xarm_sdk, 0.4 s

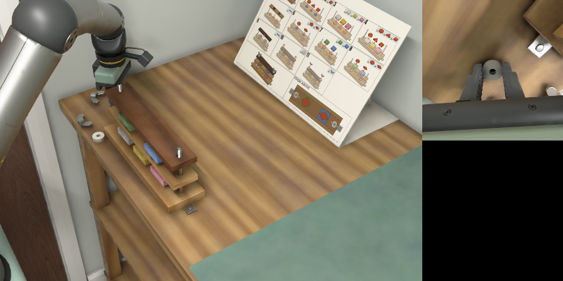R 496 292 837, 0 0 -100, -72 -70 0, 25. Camera 90 -766 1662, 41 64 -65, 84 -54 0
arm.set_servo_cartesian([495.9, 292.0, 837.2, -180.0, 0.1, -45.7])
arm.set_gripper_position(194)

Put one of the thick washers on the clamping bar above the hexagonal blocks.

arm.set_servo_cartesian([494.6, 285.0, 909.7, -180.0, 0.1, -45.7])
arm.set_gripper_position(0)
